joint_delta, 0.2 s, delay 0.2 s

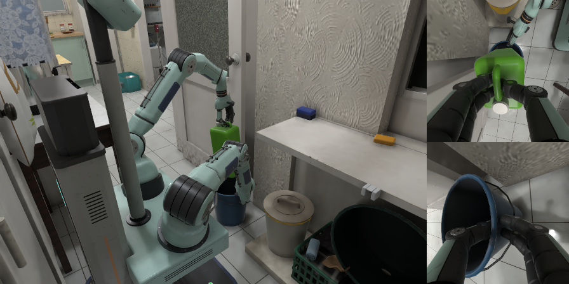R joints -28 103 -15 61 121 21 4, 667 238 260, 37 54 -76, -8 -79 -61, 4, tips 0 -13 176, 15 12 177, -15 15 178. L joints -21 44 -53 83 5 63 -38, 679 381 692, 13 -2 -99, -98 -16 -13, 0, tips 0 9 175, 15 -4 177, -15 -7 178. Torso joints 221. Camera -247 -807 1354, 51 73 -46, 81 -59 -4

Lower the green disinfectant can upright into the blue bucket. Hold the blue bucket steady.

R498499495504508513490496t500507497i500494497m500493498 L488490491500490509503500t500475485i500521489m500520488 T501
